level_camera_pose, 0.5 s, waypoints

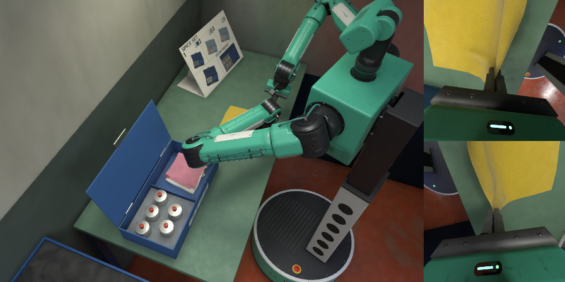R 289 1177 1168, -13 99 1, -92 -13 38, 2. L 209 1204 973, -11 99 8, 93 13 -35, 2. Base. Camera 2135, -1 78 62, 100 1 0
R572794542487599501408487538002 L552801493489599508593513465002 B500500500

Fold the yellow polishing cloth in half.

R571794542487599502408487538000 L551801494490599507593512464000
